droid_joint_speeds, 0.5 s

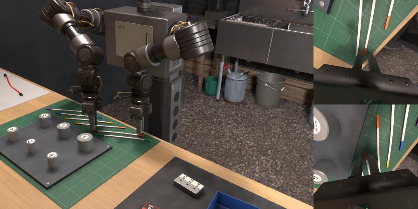R joints 111 -12 -124 92 -51 19 -105, 471 46 888, -1 0 -100, -88 -48 0, 20. L joints 108 30 -120 134 -64 -2 117, 391 220 887, 0 0 -100, -95 -32 0, 16. Torso joints 699. Base. Camera 1181 798 1497, -75 -48 -46, -54 84 2

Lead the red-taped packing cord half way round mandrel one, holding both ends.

[-0.06, 0.01, 0.03, -0.02, -0.05, -0.04, -0.03, 0.82, -0.03, 0.00, -0.01, -0.02, 0.01, -0.03, -0.02, 0.85, 0.000, 0.000, 0.000, 0.000]
